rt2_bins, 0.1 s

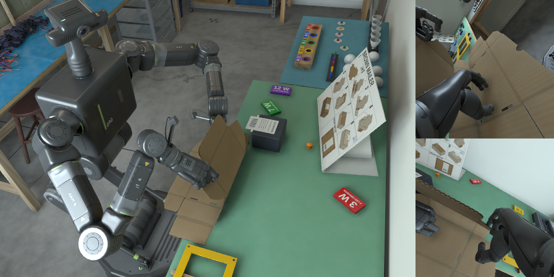R 434 -112 959, 1 20 -98, 100 -1 0, 28, tips 16 17 107, 16 76 107, 6 43 74, -10 40 66, -21 39 60. L 420 74 818, 22 -2 -98, -4 100 -3, 44, tips 15 -18 124, 24 -76 125, 6 -76 125, -10 -40 66, -21 -39 60. Base. Camera 763 -727 1825, -30 64 -70, 93 35 -9

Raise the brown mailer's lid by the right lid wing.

0 139 128 128 128 128 128 181 128 128 128 128 128 128 128 128 128 128 128 128 128 128 128 128 128 128 128 128 128 120 128 128 128 128 128 128 128 128 128 128 128 128 128 128 128 128 128 128
